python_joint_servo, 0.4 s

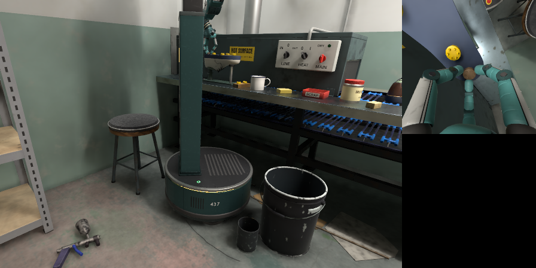R joints -101 49 42 -35 -112 -65, 44 509 884, 0 0 -100, -92 38 0, 26, tips 0 -22 152, 19 11 152, -18 10 152. Torso joints 703. Base. Camera -197 -1219 910, 11 93 -35, 99 -11 3
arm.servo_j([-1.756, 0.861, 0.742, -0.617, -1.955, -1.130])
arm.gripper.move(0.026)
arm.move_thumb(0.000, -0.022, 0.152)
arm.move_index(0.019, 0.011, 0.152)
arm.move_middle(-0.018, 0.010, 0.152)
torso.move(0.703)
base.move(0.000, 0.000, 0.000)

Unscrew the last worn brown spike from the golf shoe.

arm.servo_j([-1.772, 0.609, 1.236, -0.659, -1.614, -1.952])
arm.gripper.move(0.007)
arm.move_thumb(0.000, -0.013, 0.149)
arm.move_index(0.008, 0.005, 0.147)
arm.move_middle(-0.008, 0.004, 0.147)
